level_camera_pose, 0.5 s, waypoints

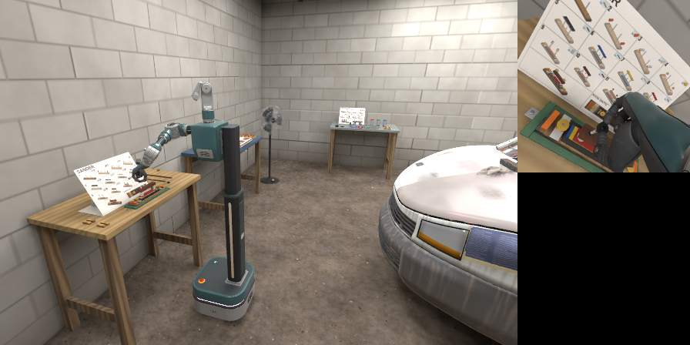R -747 639 1635, 1 100 0, -95 1 31, 6, tips 18 32 106, 18 61 108, 6 45 63, -10 43 56, -22 42 51. Base. Camera 768, 0 33 94, 100 0 0
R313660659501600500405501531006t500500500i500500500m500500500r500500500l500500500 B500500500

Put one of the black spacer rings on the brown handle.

R313665660501600500405501531000t500503498i501495497r500499500l501500500
